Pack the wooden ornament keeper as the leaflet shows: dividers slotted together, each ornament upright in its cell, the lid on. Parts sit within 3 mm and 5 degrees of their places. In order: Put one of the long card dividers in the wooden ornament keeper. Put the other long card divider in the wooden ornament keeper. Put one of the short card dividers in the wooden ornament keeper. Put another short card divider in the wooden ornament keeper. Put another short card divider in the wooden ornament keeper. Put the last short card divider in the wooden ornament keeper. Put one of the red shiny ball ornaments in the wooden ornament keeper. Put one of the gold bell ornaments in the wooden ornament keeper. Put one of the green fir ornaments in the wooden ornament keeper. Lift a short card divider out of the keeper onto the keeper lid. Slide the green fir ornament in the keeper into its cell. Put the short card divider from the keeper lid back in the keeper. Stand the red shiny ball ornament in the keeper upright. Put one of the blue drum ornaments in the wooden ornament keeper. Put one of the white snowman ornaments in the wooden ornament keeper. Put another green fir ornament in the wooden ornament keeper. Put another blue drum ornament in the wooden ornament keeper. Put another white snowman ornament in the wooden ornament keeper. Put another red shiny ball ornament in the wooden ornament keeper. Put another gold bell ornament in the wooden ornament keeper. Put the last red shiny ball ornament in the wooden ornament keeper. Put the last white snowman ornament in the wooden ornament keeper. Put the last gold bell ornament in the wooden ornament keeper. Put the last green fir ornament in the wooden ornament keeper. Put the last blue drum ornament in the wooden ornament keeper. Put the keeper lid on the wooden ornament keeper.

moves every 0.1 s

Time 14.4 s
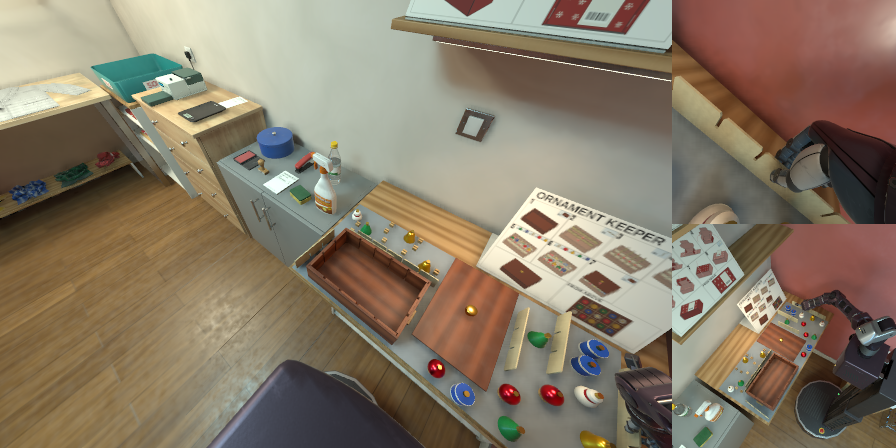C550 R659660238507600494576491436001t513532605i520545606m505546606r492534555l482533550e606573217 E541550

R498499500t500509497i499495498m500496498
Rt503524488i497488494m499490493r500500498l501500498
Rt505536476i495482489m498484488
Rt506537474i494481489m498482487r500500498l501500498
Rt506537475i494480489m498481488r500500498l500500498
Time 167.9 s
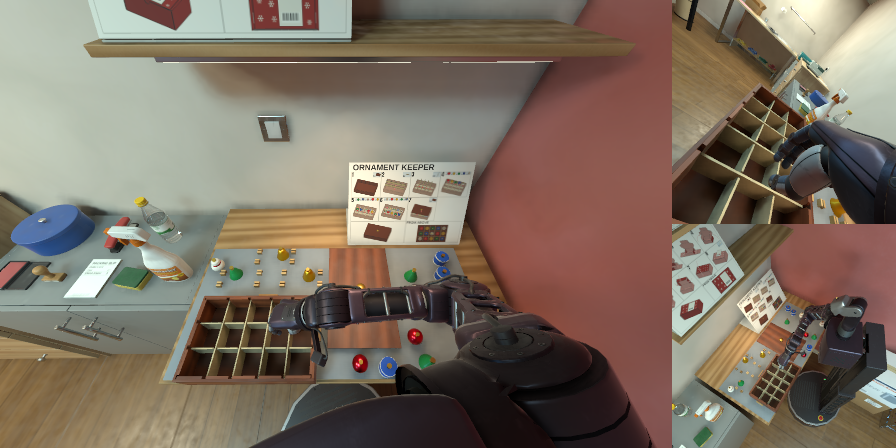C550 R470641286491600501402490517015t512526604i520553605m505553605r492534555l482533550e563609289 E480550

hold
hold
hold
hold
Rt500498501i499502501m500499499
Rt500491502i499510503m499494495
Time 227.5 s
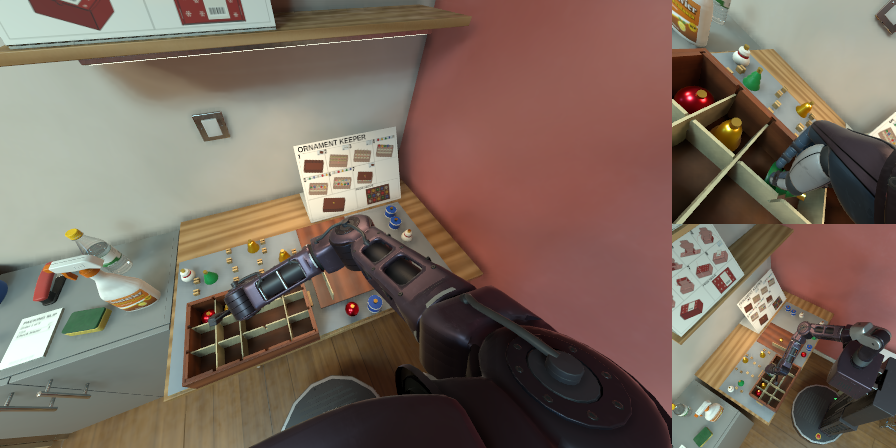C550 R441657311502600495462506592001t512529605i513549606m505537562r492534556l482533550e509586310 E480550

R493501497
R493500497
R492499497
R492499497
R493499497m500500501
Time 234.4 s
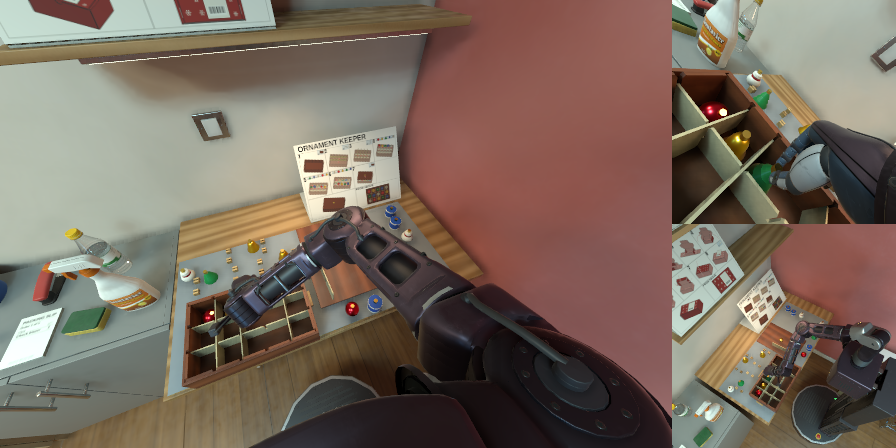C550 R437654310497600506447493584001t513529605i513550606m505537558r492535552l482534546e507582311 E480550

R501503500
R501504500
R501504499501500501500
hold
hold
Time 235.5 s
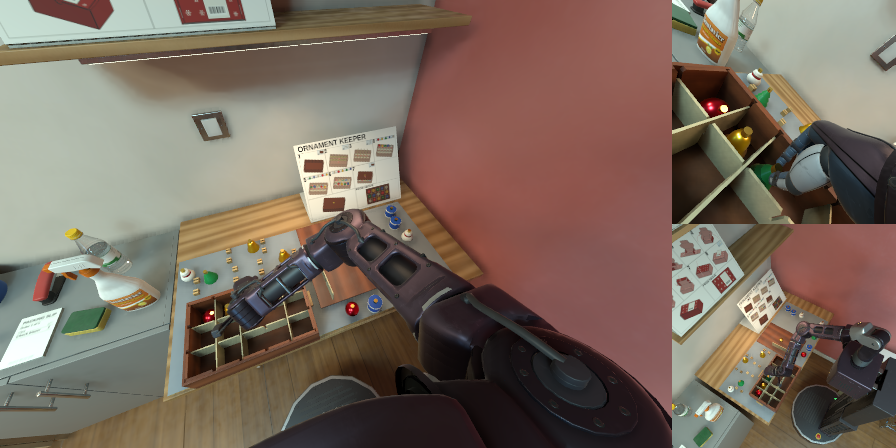C550 R437656311496600507447492584003t513528605i513551606m505537558r492535552l482534546e508583311 E480550

Rt500495500i499505500
Rt500495499i499504499m500500502r500500502l500500501
Rt500498499i500502499m500499503r500499502
Rr500499502l500500501
Rm500500502r500500502l500500501
Rr500500502l500500501
Ri500499500l500500501
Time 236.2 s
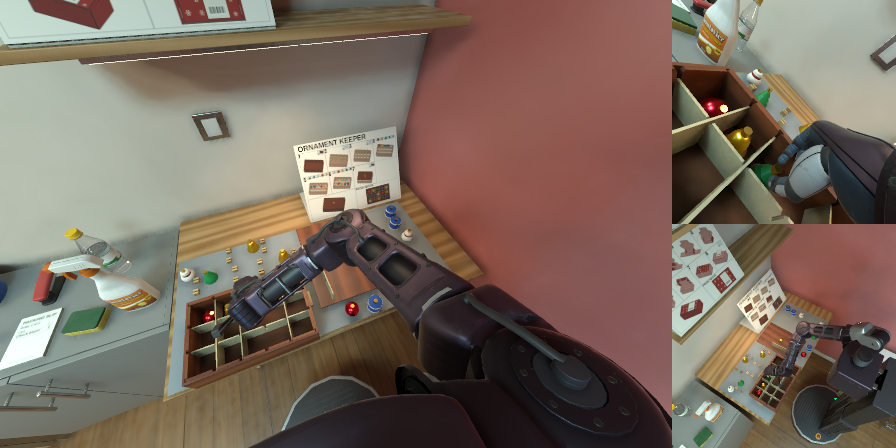C550 R437656311496600507447492584009t513524604i513555605m506536562r492534555l482534548e508583311 E480550

Rm500500501l501499502
hold
Rl500500501
R499496499l500500501
R499490499e499491504
R500481500
R500472499
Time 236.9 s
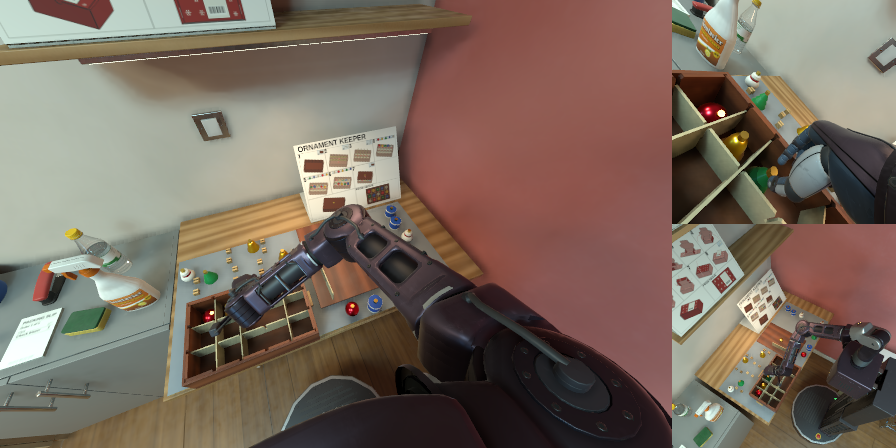C550 R437652311496600507447492584008t513524604i513554605m506536562r492534555l482533550e508580312 E480550

R500471499
R500477499
R500486500
hold
R499498499
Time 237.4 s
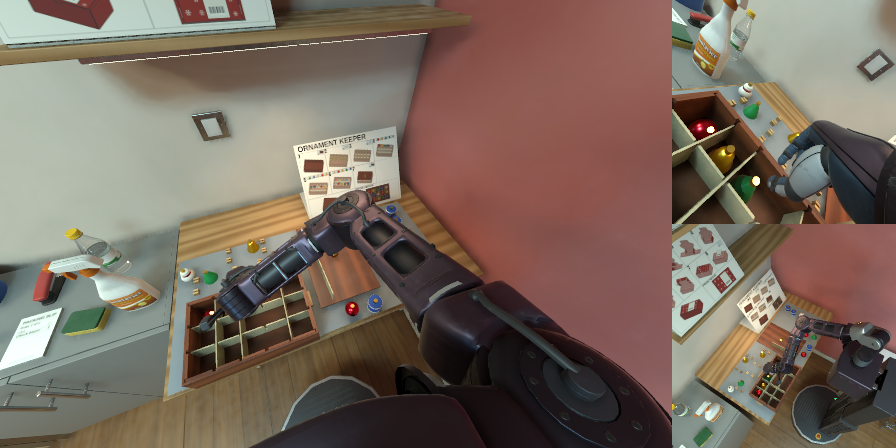C550 R437642311496600507447492584008t513524604i513554605m506536562r492534555l482533550e509575315 E480550

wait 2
Ri500501500
Rt500496501i500506501m499500503
Rt500486502i501516502m499502517
Rt500474501i503526501m498524537
Rt500471498i506527498m499544537
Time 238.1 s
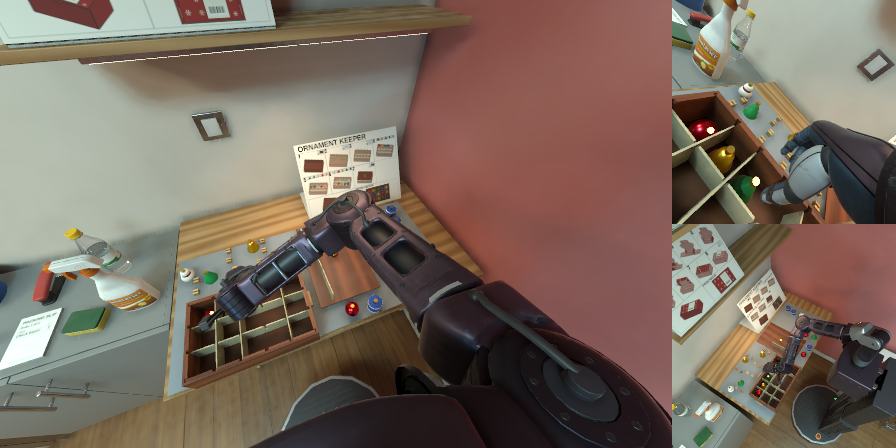C550 R437642311496600507447492584044t512505606i515576607m504548593r492534555l482533550e509575315 E480550

Rt500479497i505519497m501545522
Ri504509497m502532505
Ri502503499
hold
R501500500500499500500t500504501i500493501m500493500
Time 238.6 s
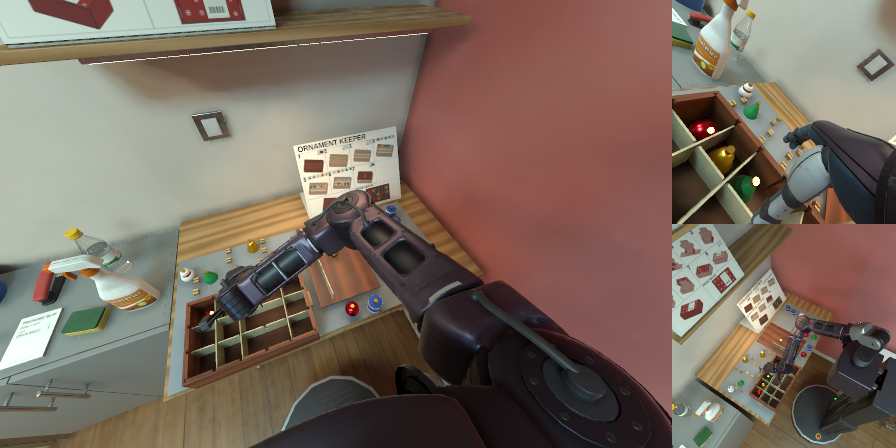C550 R437642311496600507447492584081t512490603i520589604m505589605r492534555l482533550e509575315 E480550

R508500503500493500500t500511501i500485501m500487500e509492506
R517500507500487500500t500515501i500486501m500487501
R529499513500478501500t500512500i500489500m500488500
R538500517500472501500t500510500i500489500m500488500
R543500519500468501500t500512500i500489500m500488500e558476515
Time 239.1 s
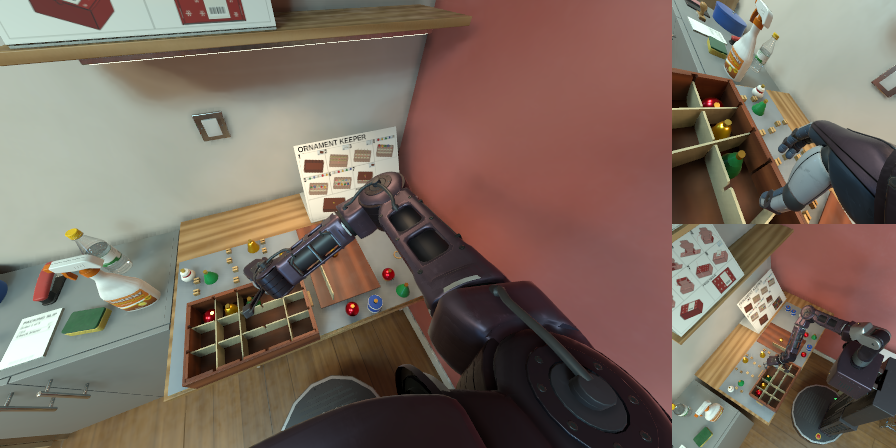C550 R449643317493600506422491562047t513508605i520567606m505568605r492534555l482533550e523569321 E480550

R544499519500467501500t500512500i500489500m500488500e554473510
R544499519500467502500t500510500i500488500m500488500e549471506
R542499519500467502500t500510500i500494500m500495500e540474502
R543500520500467501500t500504500i500495500m500495500
R542499520500467501500t500505500
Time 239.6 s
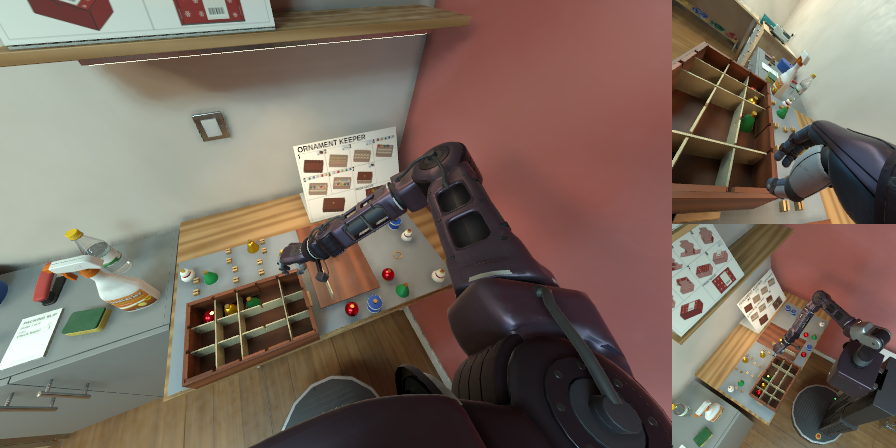C550 R471643326488599501401488510020t513522605i520555606m505555606r492534555l482533550e545557323 E480550

R542500519500468501500t500504499i500496499m500497499
R540500518500469501500t501513496i499493497m500494497r500500498l500500498
R533503515500473501500t500501500i500500499m500499500r499500500l500500499e506503499
R524506512500478500500t500498501i500502501m500501501e503511499
R515512507500488499500r500500501l500500501e504518498
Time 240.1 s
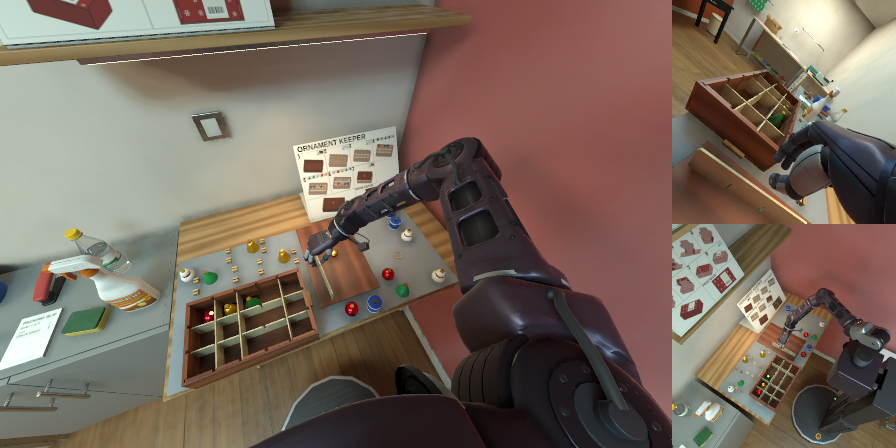C550 R487644334487599496407486465013t513527604i520553605m505552605r491534555l482533549e551555323 E480550

R507515503
R503511500500499500500m500501500
hold
hold
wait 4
R498505500
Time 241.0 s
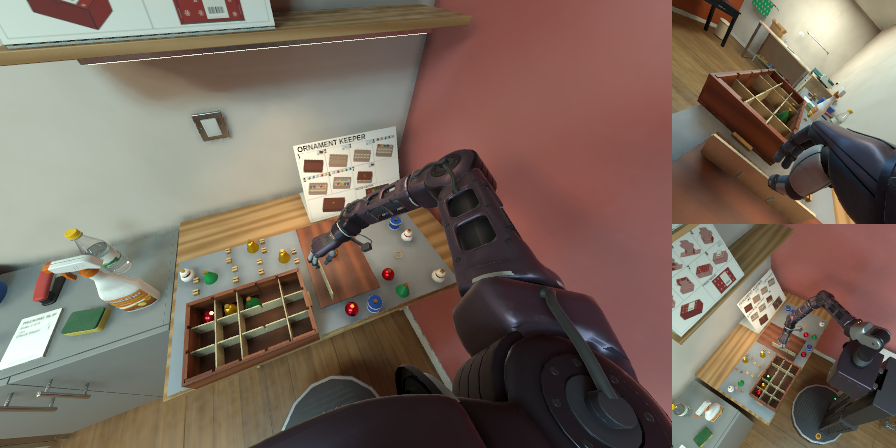C550 R489648335487599495408486463015t513526605i520553605m505553605r492534555l482533550e551559322 E480550

R498511500e499513498
R498513500e500516497
R499512500e500513497
R500511499e499512498
R500511498
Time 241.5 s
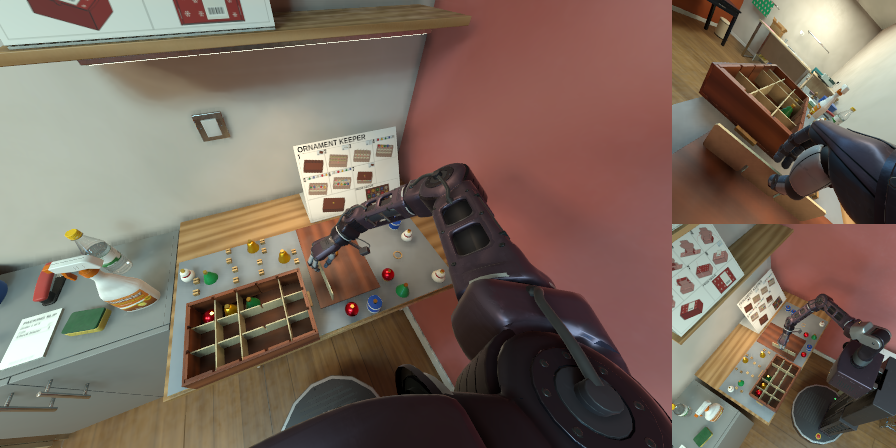C550 R488653335487599495408486463015t513526605i520553605m505553605r492534555l482533550e550566321 E480550

R499510499
R499509499
R499505499
hold
hold
Rt500506500i500495500m500495500
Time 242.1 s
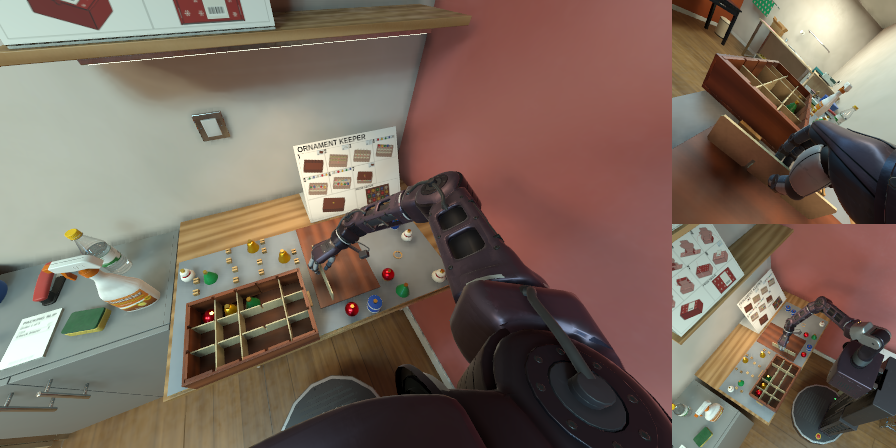C550 R488658335487599495408486463015t513526605i520553605m505553605r492534555l482533550e549569321 E480550

hold
Rt500506500i500494500m500495500
Rt500505500i500494500m500495500
Rt500505500i500494500m500495500
Rm500495500
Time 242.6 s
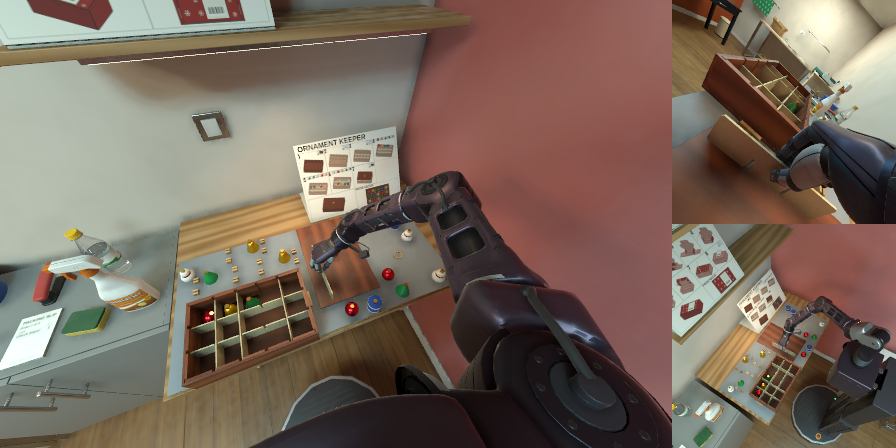C550 R488657335487599495408486463001t513532605i520545606m505546606r492534555l482533550e550569321 E480550

Rt501510496i499495497m500497498
Rt503525488i497488494m499490494r500500498l500500498
Rt506537476i495482490m498484489l501500498
Rt506538474i494480489m498482488r500500497
Ri494479489m498481487l501500498
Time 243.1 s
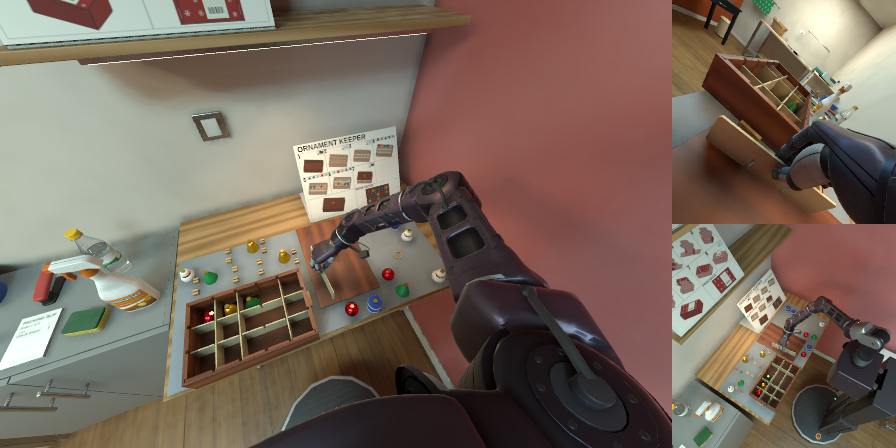C550 R488657335487599495408486463000t513536604i520544605m506545605r492534553l482533548e550569321 E480550

Rr500500498
Rr500500498l500500498
Ri494478488r500500498l500500498
hold
Rr500500498l500501498
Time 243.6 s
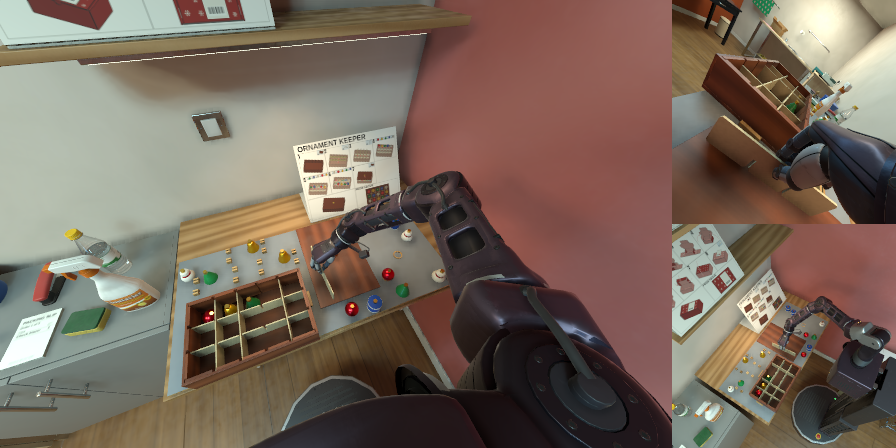C550 R488657335487599495408486463000t512536604i520544606m505545605r492533550l482533545e550569321 E480550

R500495499
R500486499
R497473497t507537475r500501499l500501499e511482502
R493461493e511470503
R484459485500501500500e505467504
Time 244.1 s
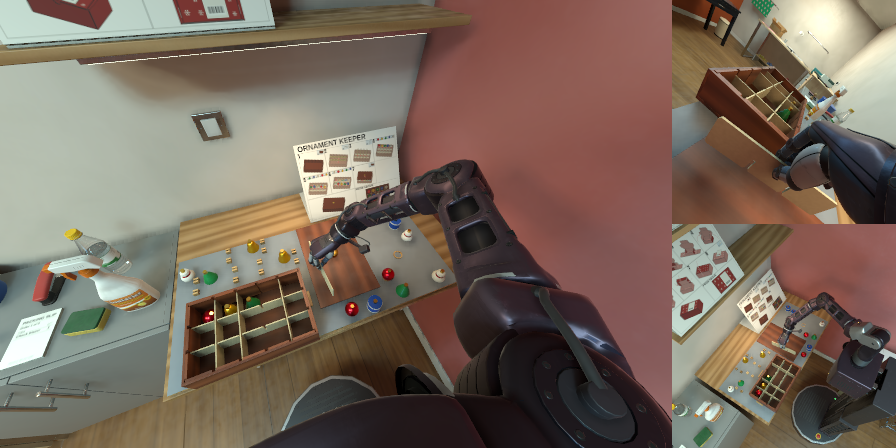C550 R487648334487599495408486463000t512536604i520544606m505545605r492534548l482535543e553562321 E480550

R472466474
R461478463500501500500r500501499
R454489457500501500500
R450497453500502500500
R450500453
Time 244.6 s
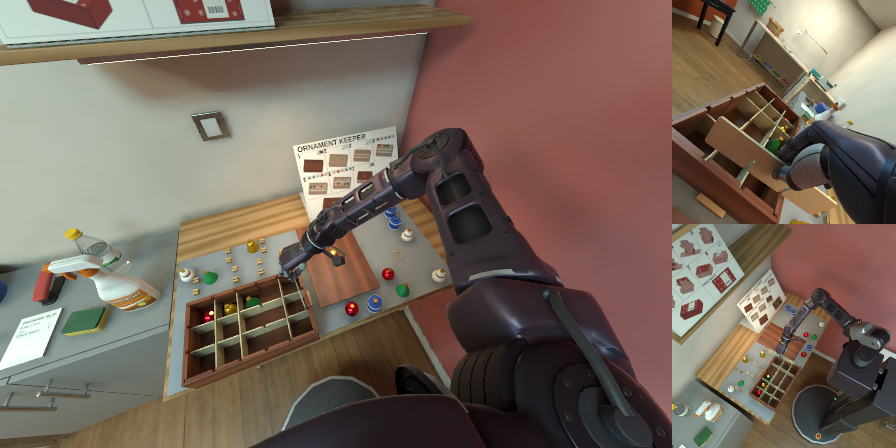C550 R468638317487599496407487466000t512536604i520544606m505545605r492535547l482535543e541551324 E480550

R453499456500501500500r499501499
R457499460500501500500
R467502468
R480506479500501501500
R490507489
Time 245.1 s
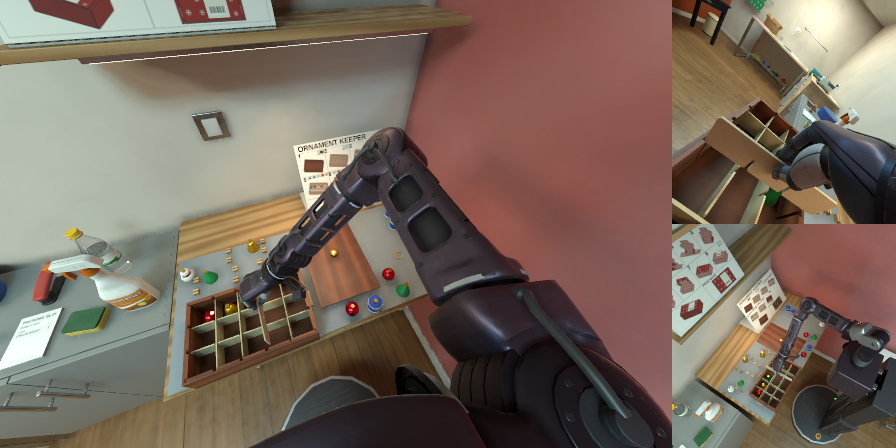C550 R450639300488599496406487467000t512536604i520544606m505545605r491536547l482535543e521551323 E480550

hold
hold
hold
hold
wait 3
R500503499499503500500
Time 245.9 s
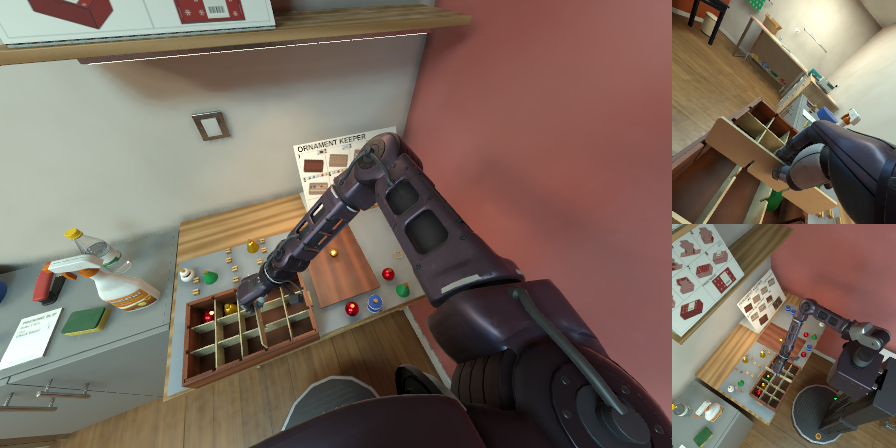C550 R449640299487599496406486468000t512536604i520544606m505545605r491536547l482535543e520553323 E480550

R501505499498505500500
R501504500498504500500
Rt508536475i493478487
hold
hold
